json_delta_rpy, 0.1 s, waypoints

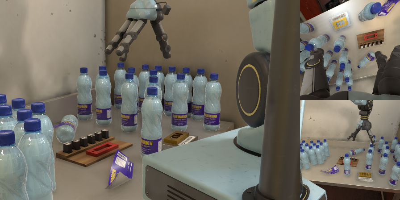R 623 -138 305, 0 0 -100, 0 100 0, 152, tips 0 -93 176, 30 124 157, 0 90 178, -30 124 157. Camera -251 572 395, 75 -63 -21, -64 -77 1

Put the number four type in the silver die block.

{"arm": {"position": {"x": 5.1, "y": 6.1, "z": -2.0}, "thumb": {"thumb_x": 0.0, "thumb_y": 4.0, "thumb_z": 0.0}, "index": {"index_x": 0.0, "index_y": 0.7, "index_z": -0.3}, "middle": {"middle_x": 0.0, "middle_y": -3.0, "middle_z": 0.0}, "ring": {"ring_x": 0.0, "ring_y": 0.7, "ring_z": -0.3}}}
